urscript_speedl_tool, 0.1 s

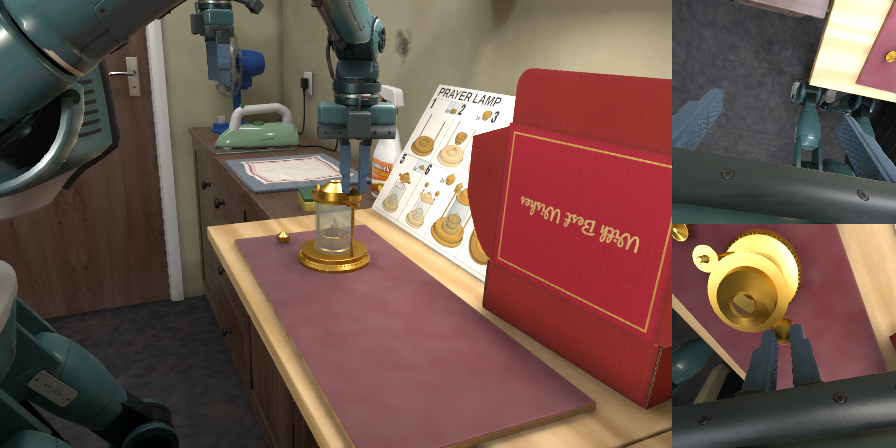R 31 215 789, 0 100 0, 100 0 8, 14. L -228 83 1092, 0 100 0, 37 0 -93, 110. Base. Camera 363, 1 33 94, 100 -2 0

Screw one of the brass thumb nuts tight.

speedl(in_tool([-0.001, 0.000, -0.025, 0.02, 0.02, 0.00]), a=5) # right
rq_move(231) # right
speedl(in_tool([0.000, 0.000, 0.000, 0.00, 0.00, 0.00]), a=5) # left
rq_move(0) # left
set_base([0.000, 0.000, 0.00])
